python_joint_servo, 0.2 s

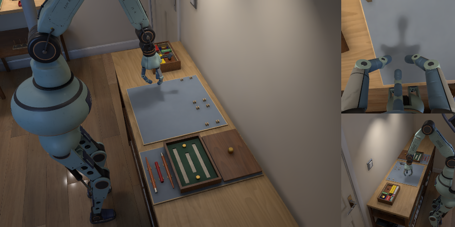R joints -1 31 125 -2 13 128, 420 6 87, 11 0 -99, -58 -81 -6, 33, tips 0 -25 147, 21 12 147, -21 12 146. Torso joints 319. Base. Camera 182 -1165 952, 19 72 -67, 96 -28 -3
arm.servo_j([-0.018, 0.547, 2.181, -0.030, 0.229, 2.238])
arm.gripper.move(0.033)
arm.move_thumb(0.000, -0.025, 0.147)
arm.move_index(0.021, 0.012, 0.147)
arm.move_middle(-0.021, 0.012, 0.146)
torso.move(0.319)
base.move(0.000, 0.000, 0.000)

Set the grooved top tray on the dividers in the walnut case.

arm.servo_j([0.119, 0.534, 2.223, 0.119, 0.175, 2.066])
arm.move_thumb(0.000, -0.024, 0.147)
arm.move_middle(-0.022, 0.012, 0.146)
